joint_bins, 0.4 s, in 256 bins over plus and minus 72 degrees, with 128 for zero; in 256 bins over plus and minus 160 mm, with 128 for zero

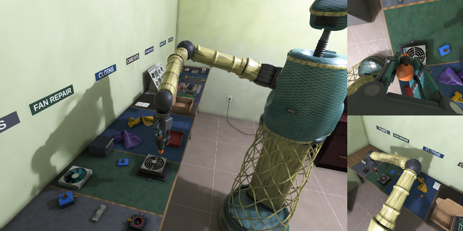R joints 114 55 53 95 -78 -72 -150, 776 -413 257, 1 -1 -100, 7 -100 1, 30. Torso joints 819. Base. Camera 1353 160 858, -66 -58 -48, -68 73 6

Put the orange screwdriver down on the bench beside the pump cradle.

131 112 122 136 102 128 183 0 128 128 128 128
